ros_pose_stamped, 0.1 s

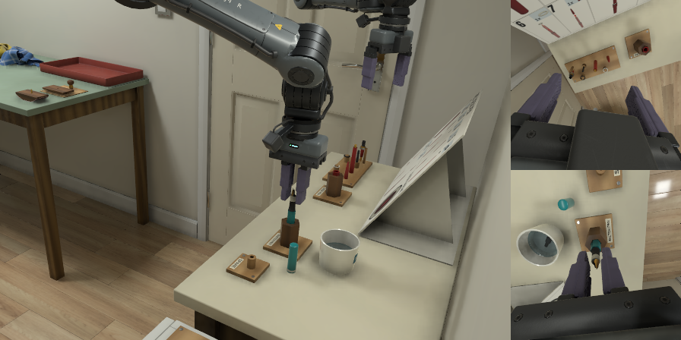R 370 -113 119, 0 0 -100, -84 -55 0, 19. L 205 246 273, 0 0 -100, 0 -100 0, 94. Base. Camera 992 -581 518, -78 47 -41, 50 87 6
right_pose: {position: {x: 0.3705, y: -0.1128, z: 0.1191}, orientation: {x: 0.880, y: -0.474, z: 0.002, w: 0.000}}
right_gripper: {position: 0.0195}
left_pose: {position: {x: 0.2047, y: 0.2461, z: 0.2727}, orientation: {x: 1.000, y: 0.000, z: 0.000, w: 0.000}}
left_gripper: {position: 0.0940}
base: {forward: 0.0000, left: 0.0000, turn_left: 0.000}

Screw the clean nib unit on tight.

right_pose: {position: {x: 0.3706, y: -0.1125, z: 0.1199}, orientation: {x: 0.966, y: -0.260, z: 0.001, w: 0.000}}
left_pose: {position: {x: 0.2048, y: 0.2461, z: 0.2728}, orientation: {x: 1.000, y: 0.000, z: 0.000, w: 0.000}}
base: {forward: -0.0001, left: 0.0001, turn_left: 0.000}
